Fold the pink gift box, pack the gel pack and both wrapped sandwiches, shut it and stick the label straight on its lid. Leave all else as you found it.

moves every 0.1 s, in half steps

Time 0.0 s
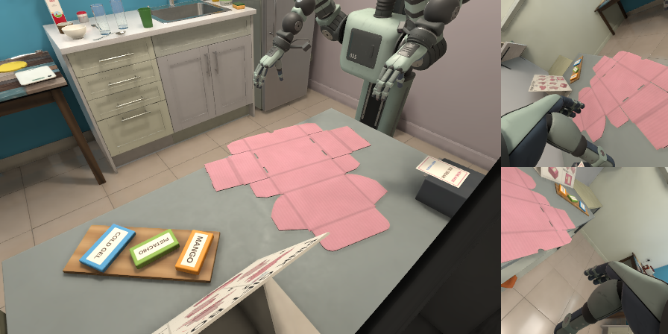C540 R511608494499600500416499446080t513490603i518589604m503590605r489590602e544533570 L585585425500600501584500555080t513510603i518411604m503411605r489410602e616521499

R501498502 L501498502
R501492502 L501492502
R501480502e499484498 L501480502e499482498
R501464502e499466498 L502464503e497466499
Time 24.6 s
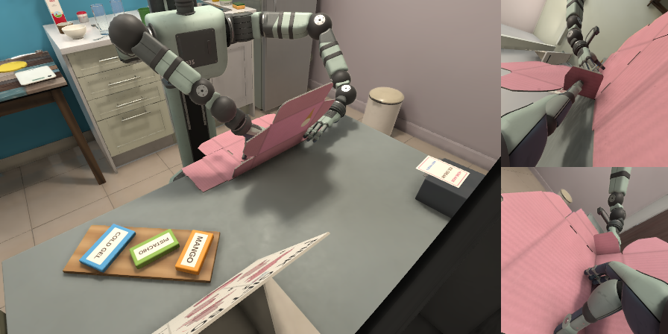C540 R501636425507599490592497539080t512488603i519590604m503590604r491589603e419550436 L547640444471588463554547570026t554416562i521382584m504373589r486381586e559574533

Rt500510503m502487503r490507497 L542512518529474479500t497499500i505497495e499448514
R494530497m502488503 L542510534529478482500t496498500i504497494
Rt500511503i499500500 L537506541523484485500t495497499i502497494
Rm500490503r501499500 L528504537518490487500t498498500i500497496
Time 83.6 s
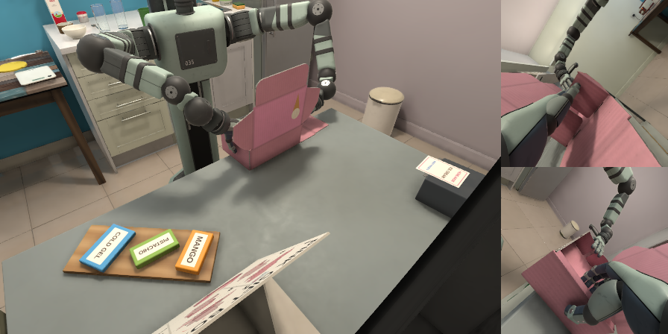C540 R487627421517599499577488562041t513513604i518566605m504568605r490564602e400558429 L525638460459584463564555553024t548413562i522381582m504371585r485379582e557562532

R501528493484502512500t500505499i500495500m500497500r500497500 Lr494510510
R501524493488502511500t500506499i500495500m500497500r500497500 Lt499500500i510516513
R498516492493502508500t500506499i500495500m500497500r500497500
R495510491t500506500i500495500m500497500r500497500 Lt499500500r494510510
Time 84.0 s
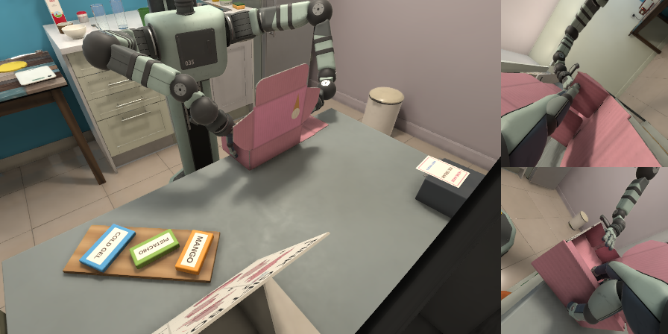C540 R486631419509599490578499562032t513518604i518562605m504565605r490561602e404557430 L526638460459584463564555553024t547413562i522381582m504371585r485377580e557562533

R495506491497500499500t500507499i500495499m500497500 Lt498499500
R496504493495500496500t500508499i500494499m500496500r500497500
R498500497492500491500t500508498i500494499m500496499r500497500 Li510515513
R497496499489500485500t501508498i499493499m500496499r500497500
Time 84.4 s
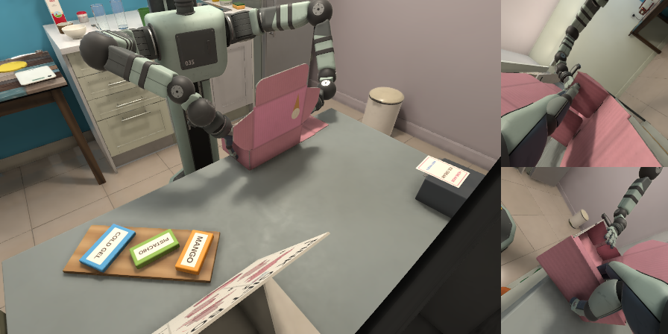C540 R485632418513598486578499562021t513526603i518558604m504560605r490558602e401557429 L526638460459584463564555553024t547413562i522380582m504371585r485377580e557562533

R498492501487498482500t500508498i499493499m500496500r500497500 Lt499500500i510515513r493511511
R498492501486498478500t501509498i499492499m500496500r500497500 Li510516514
R499494503481498474500t500510498i500492499m500496500r500497500
R500494504477498472500t500511497i500492498m500496499r500497500 Lr494512512
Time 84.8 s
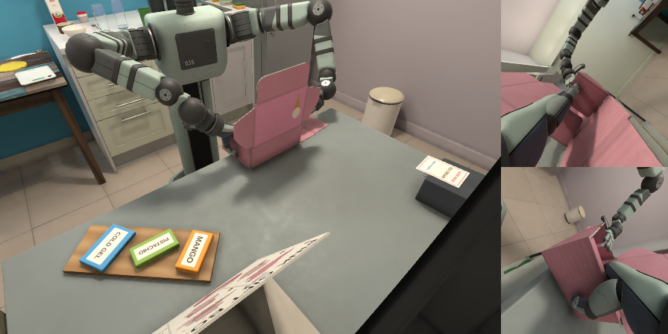C540 R485631418529592475577494564013t514529603i517553604m504556604r490554602e392558429 L525638460459584463565555553025t547413562i523379580m504371585r485376580e557562533

R500496504480498477500t500513496i500492498m500496500r500497500 Lt498499500r494513512
R500498504486498483500t501514495i500492498m500496500r500497500
R503498505492498491500t501516494i500492497m500496499r500497500 Li509517515
Rt501518493i500491497m500496499r500497500 Lr494513511
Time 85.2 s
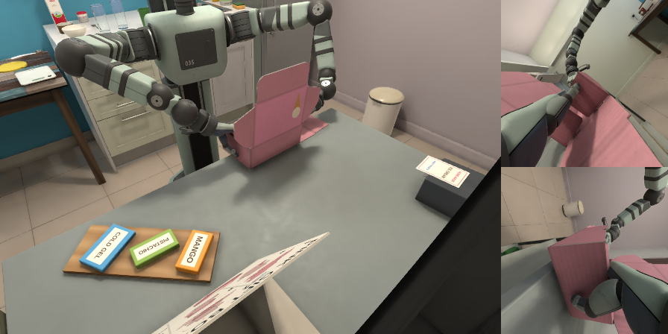C540 R485630418540585465575491565009t514529603i518550604m504552604r490551602e386560429 L525638460459584463565555553025t547413562i523378580m504371585r485379582e557562533

Rt500520492i499491497m500496499 Li509518516
Rt501521491i499491497r500498500 Lr494512510
Rt501522490i499491497m500496499r500497500
Rt501523489r500495498 Li509517516
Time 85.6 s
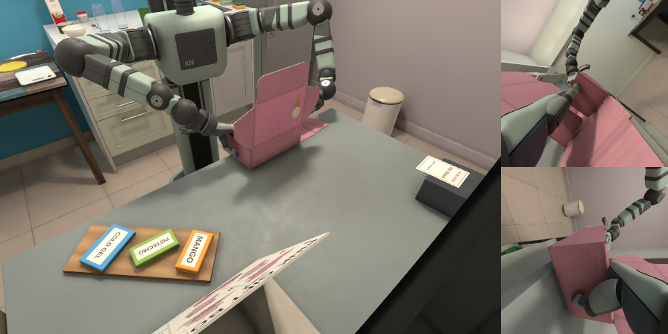C540 R485630418540585465575491565004t514531603i517547604m504548604r489549602e386560429 L525638460459583463565555553026t547413563i523377578m504371585r485381584e557562533

Rt501524489i500490497m500496499r500495498 Lr493510509
Rt501526488i500489496m500495499r500495498
Rt501524489i499490496m500496498 Li509519517r493509508
R504502503t500520492i499493497m500498499r501496499
R504506503t499516493i499495498m500499499r501497499 Li509520518
R505512504t499514495i500497499 Li509521518r494509508
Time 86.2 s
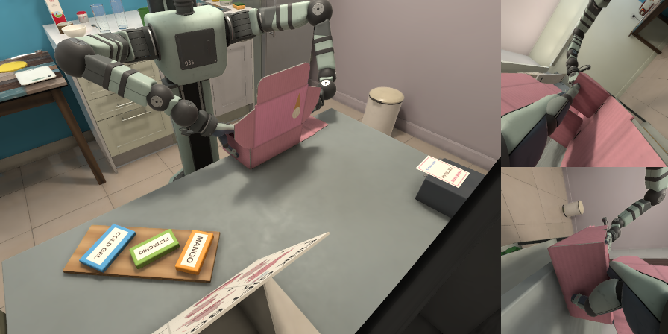C540 R485631417540584465575491565005t514530604i517547604m504548604r489549603e386560428 L525637460459583463564555553026t547413563i523378579m504371585r484380583e557562533

R505516504t499512496m500499500 Lr495508508
R505518504t499511496i500498499m500499500r500498499 Lt498499500
R505524504t499511496i500499499m500501500 Li509520516
R504532503t499510497i500499500 Li508521516r496508508
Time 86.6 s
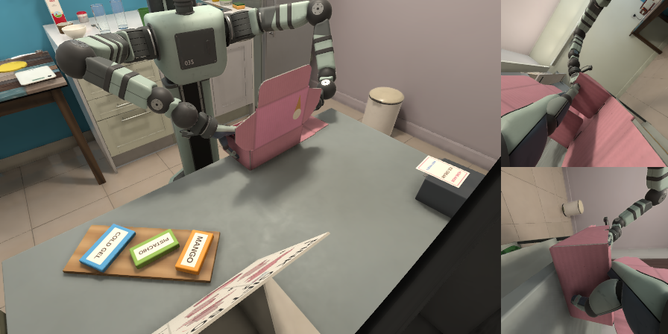C540 R485632418541584465575490565006t512529604i517547604m504548604r489548602e386561428 L525637460459583463564555553025t546413563i523379581m504371585r483380583e557562533

R504536503t501510497i500497499e504524495 Lt499499499i509520515r497508507
R504540503 Li509520515
R503542501t502510497i500498499 Li509519514r498509508
Li509517513r498506506
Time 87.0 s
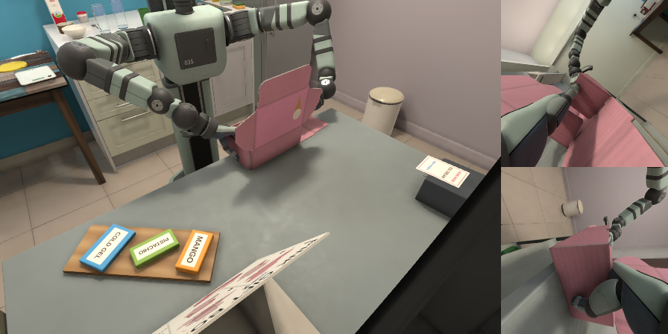C540 R485632418541584465575490565007t512528604i517546604m504549604r489548602e387562428 L525637460459583463564555554024t546412563i522380582m504371585r484381584e557562532

Li509516512
Lt499500500i509515510r497506506
Li510514510
hold
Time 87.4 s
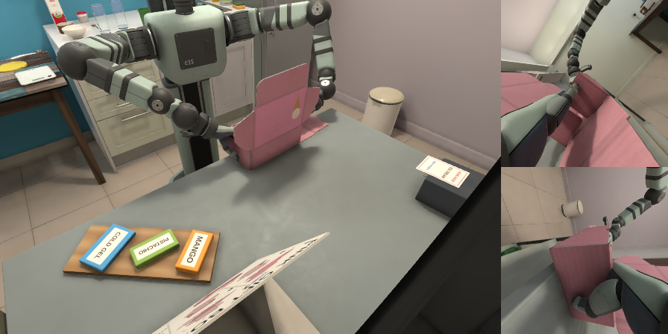C540 R485632418541584466575490565007t512528604i517546604m504549604r489547602e387562428 L525638460459584464564555554022t546412561i522382583m504371585r485378581e557562532

Lt500501502i510511509
Lt499501502r496509509
R503544501 Li510510509
R503548501
Lr496509510
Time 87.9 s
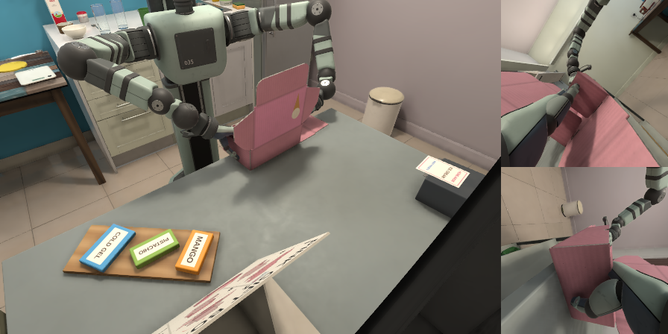C540 R485633418541584466575490565008t512527604i517546604m504549604r489547602e387563428 L525638460459584464564554554024t546412562i522380581m504371585r486377581e557562532

Lt498500502i510512511
R500548500t502511497 Lt499500501r496510511
Lt499500501i510513512r495510511
Lt501501501i510514513
Lr495511511
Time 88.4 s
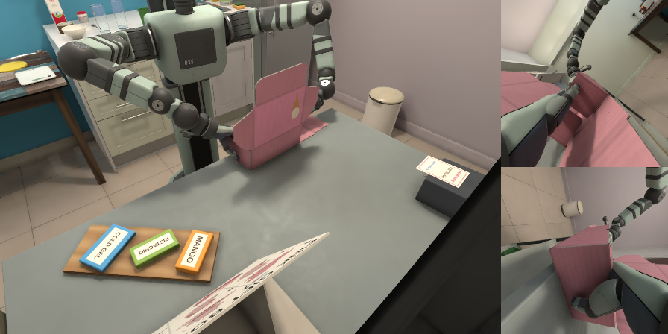C540 R485633418541585466575490565008t511527604i517546604m504549604r489547602e387563428 L525638460460584464564554554025t545413563i523379580m504371585r486376580e557562532

R500546500t503518494i500495498m500498499r500498499 Li509516514r494511511
R500542500t505527488i499489495m500495498r500497499 Li509516515
R500534500t505530486i499488495m500494498 Lt501500500r494510509
R503526501497496499500r501497499 Li509517515r494511509
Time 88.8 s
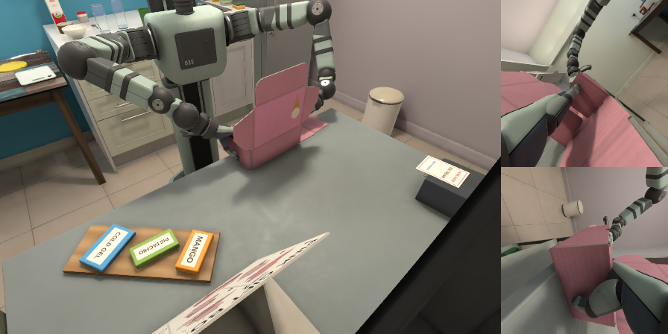C540 R485632418540585466575490565004t511529604i516545603m503546603r489547602e387562428 L525638460459584464564554554026t546413563i523377578m504371585r486379583e557562532

R503514501 Lt501500499
R503504501497496499500 Lt501500499r494510509
R504498503496496497500 Lr494510509
R504492503i500488494 Li509518515r493510509
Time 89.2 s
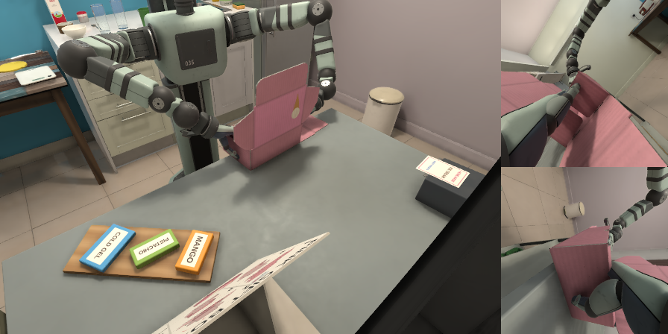C540 R485632418540585466574492566004t512529604i516545604m503547603r490547602e387561428 L525638460459584464564555553025t547413563i523379580m504371585r486380583e557562532

R504492503
Rr500496498
R504502503
R503508501
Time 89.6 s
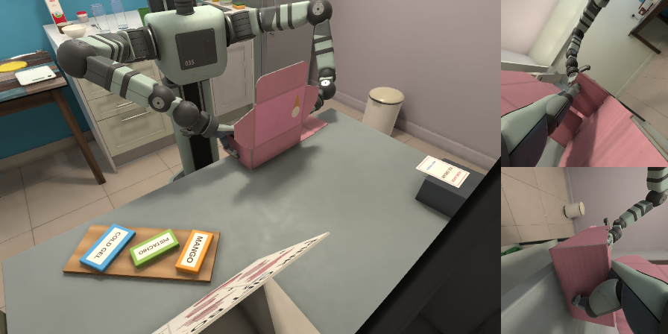C540 R485632418541585465574492567004t511529604i514545604m503547603r490547602e387561428 L525638460459584463565555553025t547413563i523380582m504371585r486380583e557562533

R502514503 Lt499499499i508516514r492510509
R502518503
R502526503
R501532502500498500500 Lr493509509
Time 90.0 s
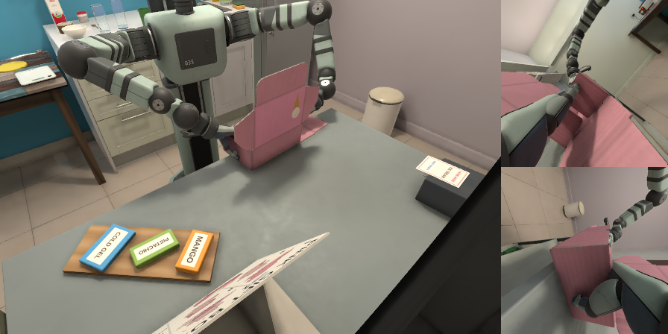C540 R485632418541584465574491566004t511529604i514545603m503546603r490547602e387561428 L525638460459584464565554553025t547412562i523378580m504371585r485380583e557562532

R499536503
R499540503 Li508518515r493508508
Lr493509508
R499540503 Lt500500501i508518515r493509508
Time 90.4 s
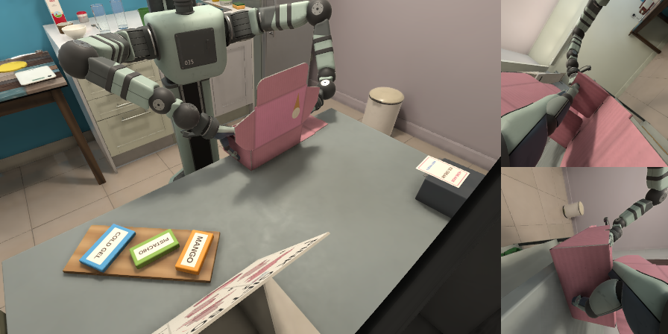C540 R485633418541585466574491566004t511529604i514545603m503546603r490546602e388562428 L525638460459584464564554554024t546412562i522380582m504371585r484378582e557562532

hold
Li508517514r494508508
Lt499500500
Lt498499500
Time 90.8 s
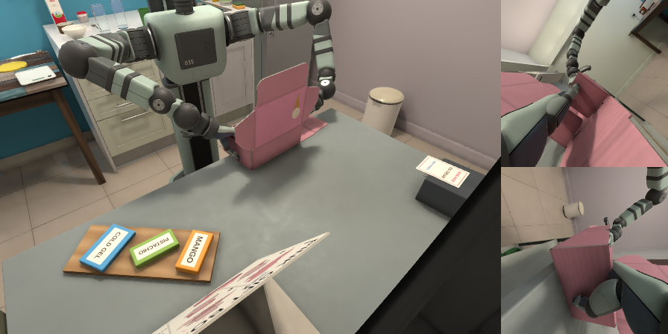C540 R485633418540585466574491566004t511529604i514545603m503546603r490546602e388562428 L525638460459584464564554554024t546412562i522380582m504371585r484377581e557562532

Lt501500500i509517514r494508508
Rt505525489i502492496m500498499r500498499 Lr494508508
R499544503t504521492i502494498m500499500
R499546503t504519493i502495498m501500500r500499500 Lr495508508
R499552503t504517494i501496499m500501500 Li509516514
R499554503t504516495i501497499
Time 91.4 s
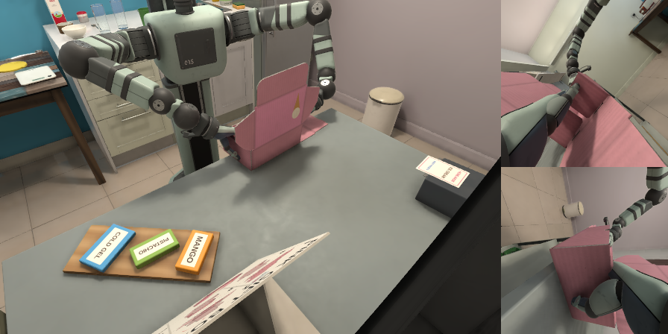C540 R486633418541585466574490566005t511528604i517545604m504547603r489547602e388562428 L525638460459584464564554554025t546412562i522379581m504371585r484378581e557562532

R499556503t503516495 Li510516514r495508508
R499558503t503515495i500498499 Lt501501501
Lr496508508
Rt503515496m500501501
Rt503514496
Lt501500500
Lr496508507
hold
R498554501t504515495 Li510518516r496508507
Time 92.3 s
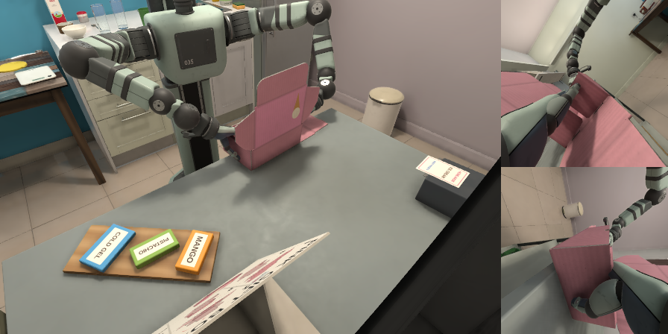C540 R486633418541585467574490566007t510527604i517545603m503548604r489546602e388562428 L525638460459584464564554554025t547413563i522378580m504371585r485379582e557562532

R498550501 Lr496508507
R498542501497496499500 Li510518516r496509507
R500530500 Li510519517r496508507
R500518500498496497500 Lt500500499i510519517
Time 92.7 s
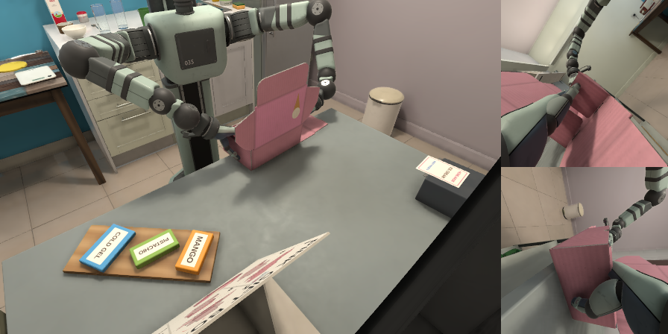C540 R486633418541585467574490567006t511527604i517545603m503548604r489546602e388561428 L525638460459584464564555554026t547413563i522378580m504371585r486382584e557562532

R500508500499496494500e487516498 Li510519516r495506506
R501500497501494490500
R500494496507490484500
R500494496511488482500t501515496 Li509520516r495507507
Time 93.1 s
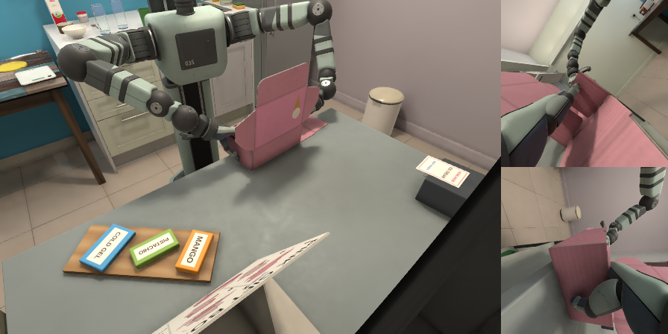C540 R486632417546584471571485569007t513527604i517545604m503548604r489546602e386564428 L526638460459584464564555554025t547413562i523379581m504371585r486380582e557562533

R498500497510488485500 Lt499500501i508520516
R499510498506492490500t499515495i500496499m500499500r501498499
R499516498502496495500 Lr494508508
R497524499 Lt501500500i508519514
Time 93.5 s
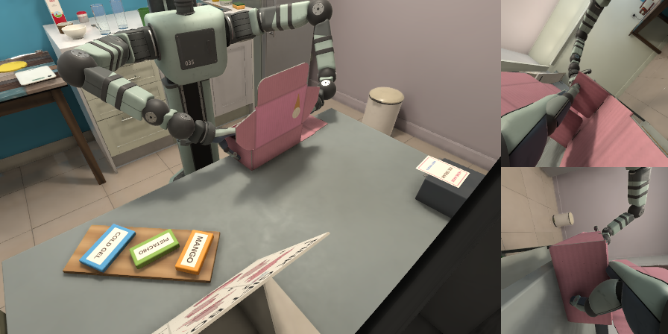C540 R486631417553582477566477572007t513527605i517546604m503547604r490547602e385567427 L526638460459584464564555554024t547413563i523381583m504371585r486379582e557562533

R496532497t498516495r500498499 Lr494507508
R496536497t501516495 Lt499499500i508517513r494507507
R496538497 Lt499500500
R496538497 Li508514512r494510510
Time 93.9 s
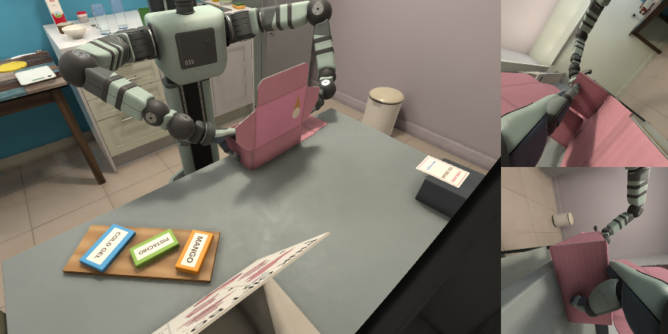C540 R486632417553582478566477572006t513527605i517545604m503547604r490547602e385567427 L526637460459584463564555554023t546413563i523383584m504371585r486376580e557562532

Lt501500500r494511511
Lt502500499i508514512r493509509
R496538497499498498500 Lt499499499i508515512r494512511
Lt501500499i508515512r493509508
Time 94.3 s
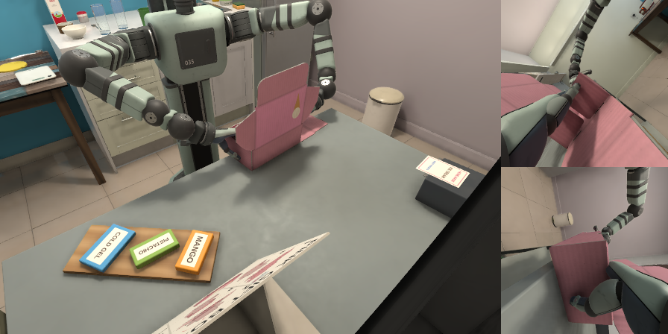C540 R486632417553582478566476571006t513527605i517545604m503547604r490547602e385567427 L525637460459583463564555553024t547413562i523381583m504371585r486377581e557562532

Lt499500500r493512511
Li508513511r493509507
R496540497 Li508513511r493512510
R496542497t501515496i500497499 Li509513510r493509507
R496546497 Lt499499500i509513511r494512510
R496550497t501514496r500499500 Li509512510r493509507
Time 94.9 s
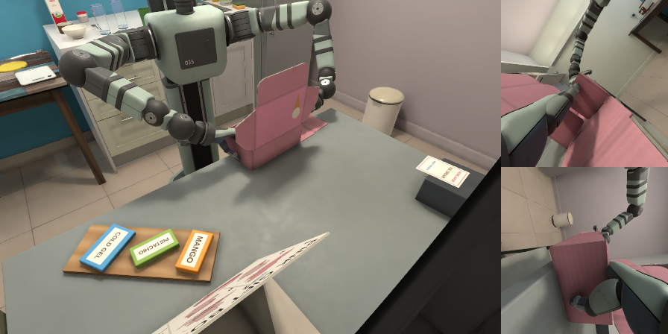C540 R486632417553582478566476571007t513527605i517545604m503547604r490547602e385567427 L525637460460583463564555553024t547413562i522382584m504371585r485378581e557562532

R496554497i500498499 Lr494512510
R496558497 Li509511510r494509506
Rr500498499 Lr494512509
Lt500501501i510511510r494507504
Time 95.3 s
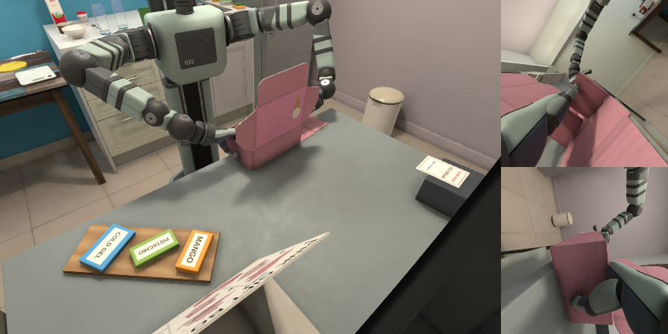C540 R486632417553582478566476571007t513527605i517546604m503547604r489547602e386567427 L525638460460584463564555554024t546412562i521379581m504371585r484379582e557562532

Lt501501500r495507504
Lt501500500i511513512r495504503
Li511514514
Li511515514r496503503
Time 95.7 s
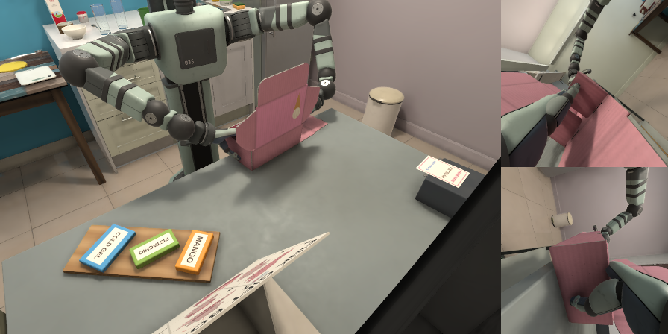C540 R486632417553582479566476571007t513527605i517546604m503547604r489547602e386567427 L525638461459584464564554554026t547413562i522376577m504371585r484380582e557562532

Li510518516r496504505
Li510519518r496503504
R496552497 L499538507510502494500i511518516r497505506
R496544497 L499536510514502497500
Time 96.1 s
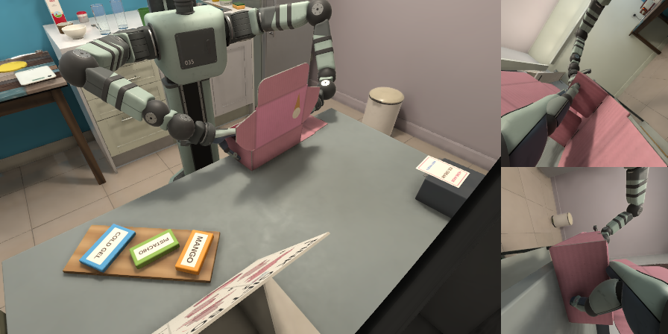C540 R486632417553582479566476571007t513527605i517546604m503547604r489547602e386567427 L525638461459584465564554555025t547413562i522378579m504371585r484378580e557562532

R496534497 L497532511516500500500
R496524497 L496530514519500501500i510517515r496506507
R496512497 L496528514520502503500i508517515
R496504497 L494526515520502503500
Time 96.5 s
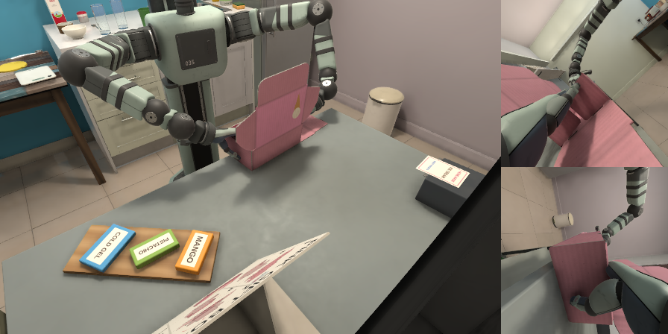C540 R486631417552583479566477572007t513527605i517546604m503547604r489547602e385566427 L525637461453584472561553558024t547413562i525381583m504371585r486376579e557562532

R496498497 L494526515516500500500t499500501
R497496499 L496528514513500499500
Rt500512496 L496528514
Lt501500500r493508509
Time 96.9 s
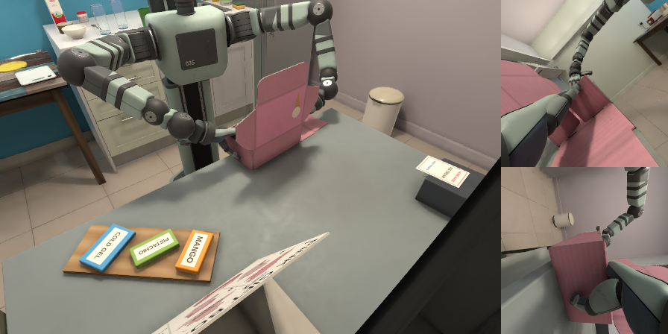C540 R486631417553582478566477572007t513528605i517547604m503548604r489548602e385566428 L524637462451584475560553560023t547413563i526383585m504371585r487376579e557562533

R497498499 Li505512509
Lt499500499i505511508
Lt498499499i505509508r492510511
L497528511513498499500t499499499i504509507r492511512
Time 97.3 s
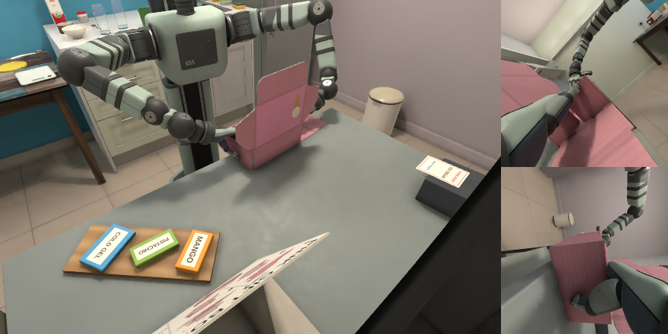C540 R486631417553582478566477572007t513528605i517547604m503548604r489548602e384566428 L524637462451583475560553560023t547413562i526382585m504371585r487375578e557562533

L495524512517498502500i504509507r492511512
L494520515521500504500t499500500i504507506
L494518515523500508500i504505504r491511511
L495518512522500506500i503505504r491511511
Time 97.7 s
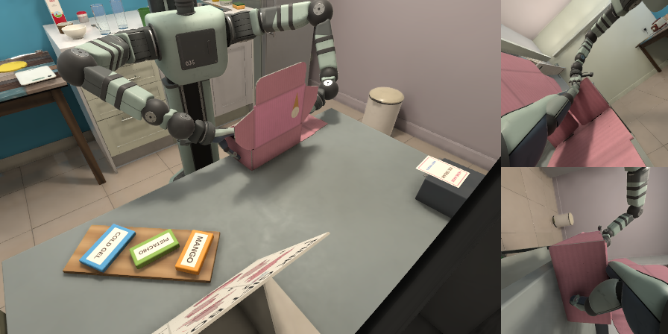C540 R486631417553582478566477572007t514528605i517547604m503548604r489548602e384566428 L523636464446582481557552564022t546413562i526386588m504371585r487376580e558562533

L496518509517498502500t499500500i503503502r491512511
Lt500499500r490511510
L498520508512498500500i502501501
Rt498512496i500496499 Li502501501r491512510
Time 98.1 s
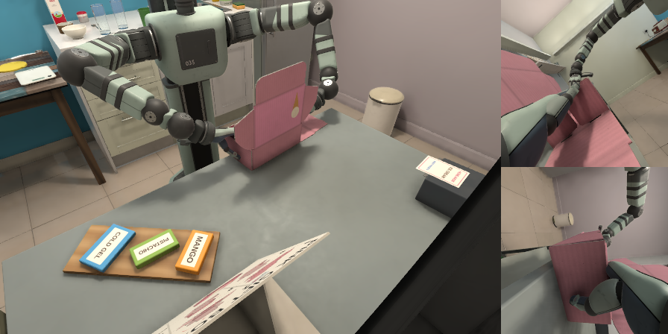C540 R486631417553582478566477572007t514528605i517547604m503548604r489548602e384566428 L523636464445582483557551564021t546412562i526386587m504371585r485378581e558562533

Li499500500
Rt498514495i500495498m500499499r501497499 Lt500500501i499499499
R497502499t499516495i500494498 Li500498499
R499506498499498498500t499517494i499493498m500497499 L500518504i499499500
R499512498 Lt499500500i499499500
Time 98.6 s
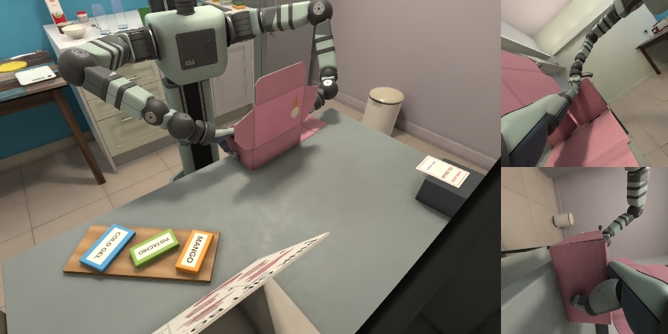C540 R486631417553582478566477572006t513528605i518546604m503548604r490548602e385566428 L523636464445582483557551564023t546412562i525382584m504371585r484379582e558562533

R501518497 Lt501500500i498500500r493510509
R501526497498500501500 Li499500500
R503532496e505522497 Lt501500500i499504504r494509509
R504538495498498501500t501518493 Li500501500r495509508
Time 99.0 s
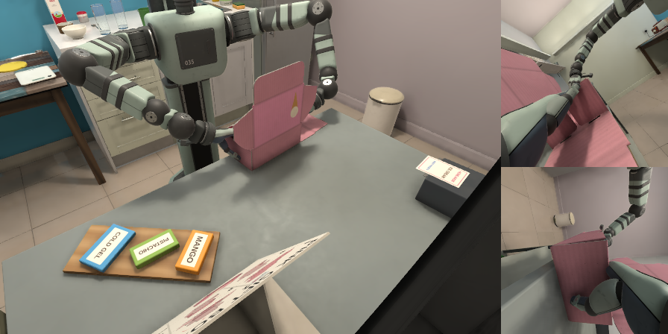C540 R486632417553582477566478572005t513528605i517546605m503547604r490547602e385567427 L522636464445582483557551565025t547413562i522380582m504371585r483380584e558562533

R504544495 Li500504504
R504546495 Lt501500500i501500499r496508507
R504548495498500501500 Li501500499
Li501500498r496506506
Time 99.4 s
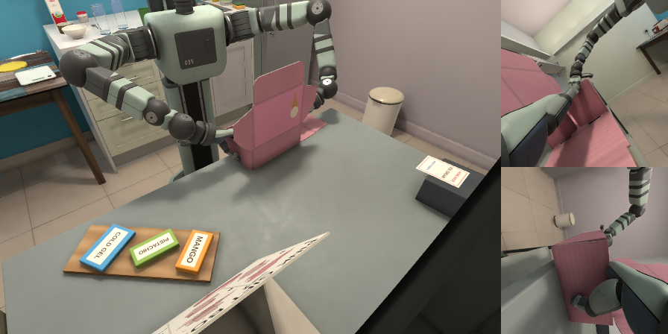C540 R486632417552582477566478572005t513528604i517546605m503547604r490547602e386567427 L522635465445582483557551565025t548413562i521380582m504371585r483381585e558562533

Li502500498r497506505
Lt499500500i502503502r497505505
Li502501498
Lr497505505
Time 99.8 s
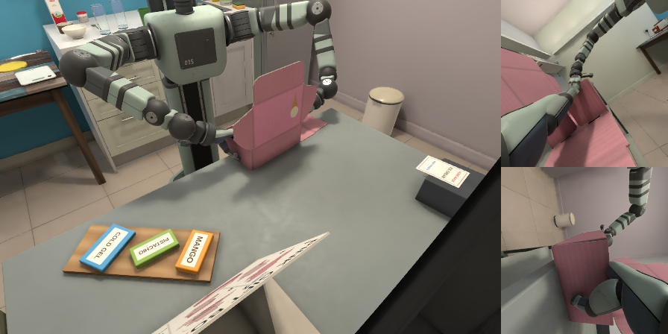C540 R486632417552582477566478572005t512528604i517546605m503547604r490547602e386567427 L522636465445582483556551565025t547413562i522380582m504371585r484379582e558562533

Li502501498r497506506
Rt502517495 Lt499500500i501500500
R504546495497500502500t501514496i500496498m500499500r500498499 Lt500499500i499500501
R507542496496502505500t501511497i500497499m501500500r500499499 Lr497507508
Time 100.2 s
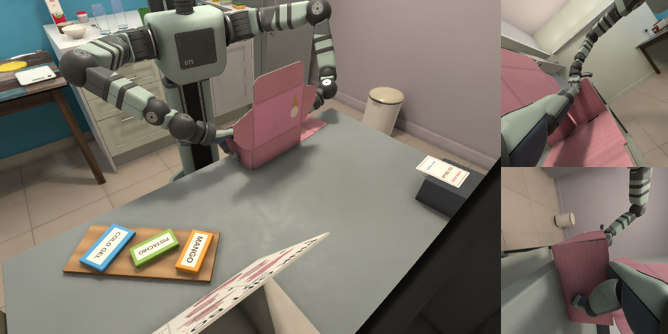C540 R486632417552582477566479572005t512528604i517546605m503547604r490547602e386567427 L522636465446582484557551565024t547413562i523381581m504371585r484378581e558562533

R507538496494502506500t500505499i500499500m501500500r500499500 Li499501502r498507508
R505532497492504507500t500500499i500499500m500500499r500500501
R508524498491506508500t500499500i500500499m499500500r500501500 Li500500501r497510510
R509518500491508508500i500499500r500499500 Lt499500501i500499499
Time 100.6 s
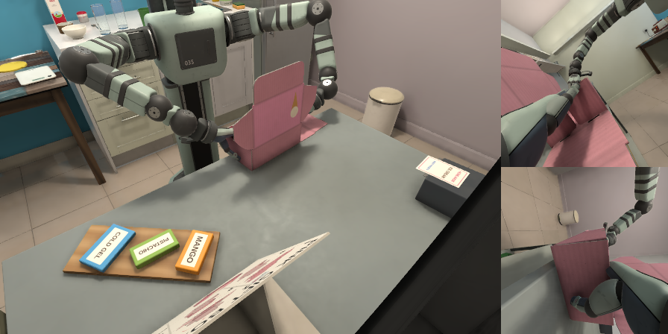C540 R486632417548584473568484571007t512527604i517547605m503548604r490548603e387565428 L522636464445582484557551565024t547413562i523381583m504371585r486376580e558562533

R507510501489508509500i500500499r500500499 Li500499500
R507504501490508510500t500499500i500501500m500501500r500501500 Li500499500
R506492503493508513500t500496500i500505500m500504500r500505500 Lt499500500i500499500r495508509
R504472503498506513500t500498499i500506500 Li500500499r494509509
